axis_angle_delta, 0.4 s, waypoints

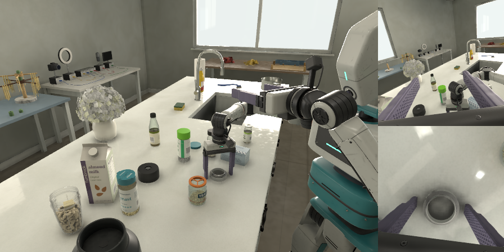R 415 -332 15, 0 0 -100, 100 -6 0, 106. L 445 -63 478, 9 -99 -12, -100 -10 0, 98. Base. Camera 818 550 686, -26 -87 -41, -96 30 -1

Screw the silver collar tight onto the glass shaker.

right position: 0.0 0.0 0.0; gripper: 6.6
left position: 1.6 -1.4 -4.2; rotation: 0.99 0.08 0.15 1.6
base: 0.0 0.0 0.0
